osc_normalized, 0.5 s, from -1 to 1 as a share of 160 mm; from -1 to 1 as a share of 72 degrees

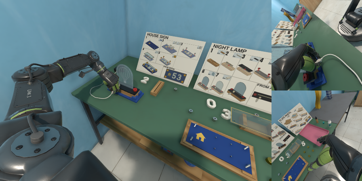R 322 -363 1107, 55 52 -65, 47 -84 -27, 96, tips 15 -12 123, 21 106 124, 4 106 125, -13 107 122, -28 104 102. L 426 507 819, 16 2 -99, -11 99 0, 7, tips 16 -35 124, 23 -58 125, 5 -56 126, -10 -42 56, -22 -41 51. Base. Head 39 41. Camera 85 54 1305, 59 47 -66, 63 -78 0

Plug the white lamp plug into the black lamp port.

[-0.007, -0.003, 0.001, 0.000, 0.000, 0.000, -1.00, 0.000, 0.000, 0.000, 0.000, 0.000, 0.000, 0.000, 0.000, 0.000, 0.000, 0.000, 0.000, 0.000, 0.000, 0.000, 0.070, 0.018, 0.003, 0.000, 0.000, 0.000, 1.00, 0.000, 0.000, 0.000, 0.000, 0.000, 0.000, 0.000, 0.000, 0.000, 0.000, 0.000, 0.000, 0.000, 0.000, 0.000, 0.000, 0.000, 0.000, 0.000, 0.000]
